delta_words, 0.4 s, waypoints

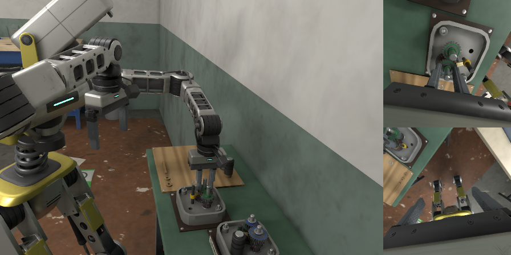R -189 333 690, 0 100 0, -37 0 -93, 110. L 72 550 804, 0 100 0, -97 0 -23, 28. Base. Camera 621, 2 40 92, 100 -5 0

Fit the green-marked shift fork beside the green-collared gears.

L up 43 away 2 tipaway 0
